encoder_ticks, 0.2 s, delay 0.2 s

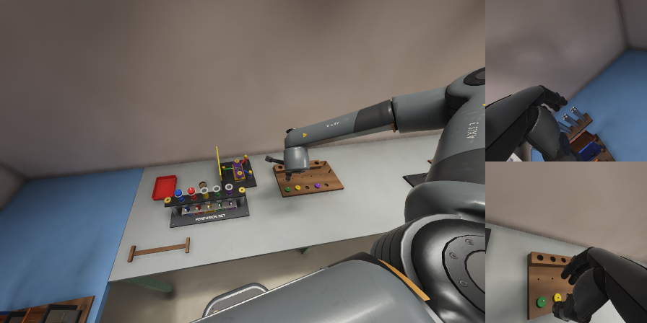R joints 93 82 -120 114 -132 63 -64, 481 -351 161, 0 -3 -100, 68 -74 2, 40, tips 17 18 123, 26 75 124, 6 75 125, -13 40 66. L joints 35 142 -62 111 -92 52 -100, 346 602 357, 0 1 -100, -23 -97 -1, 96, tips 17 13 122, 29 -106 123, 6 -107 125, -18 -107 121. Torso joints 728. Base. Head -17 48. Camera 125 -24 722, 64 -20 -74, -30 -95 0
3105,2979,678,3349,552,2761,1325,40,17,18,123,26,75,124,6,75,125,-13,40,66,2446,3659,1341,3316,1006,2636,905,96,17,13,122,29,-106,123,6,-107,125,-18,-107,121,728,0,0,2048,1851,2592

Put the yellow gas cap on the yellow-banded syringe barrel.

2985,2940,667,3224,490,2680,1403,40,17,18,123,26,75,124,6,75,125,-13,40,66,2445,3659,1340,3316,1006,2636,904,96,17,13,122,29,-106,123,6,-107,125,-18,-107,121,728,0,0,2048,1851,2592
